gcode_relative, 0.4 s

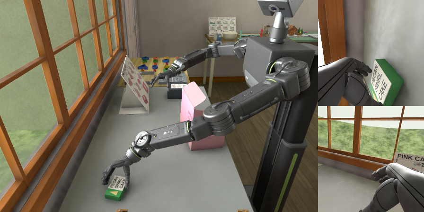R 556 -199 196, 20 64 -74, 95 6 31, 81, tips 13 -10 103, 17 89 104, 3 89 105, -11 90 103, -24 88 86. L 725 351 32, 15 65 -74, -97 23 1, 75, tips 13 4 104, 18 -83 105, 3 -84 105, -10 -84 102, -23 -81 89. Base. Camera 538 960 706, 2 -88 -48, -100 -1 -2

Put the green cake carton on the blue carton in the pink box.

T1 G91 G1 X-0.3 Y0.2 Z0.2
T2 G91 G1 X0.0 Y0.4 Z-8.5 A0.0 B0.0 C0.0 S73.9
T2 M100 (thumb) 0.0 3.9 -0.6
T2 M100 (index) 0.0 -0.2 -1.0
T2 M100 (middle) 0.0 1.8 0.0
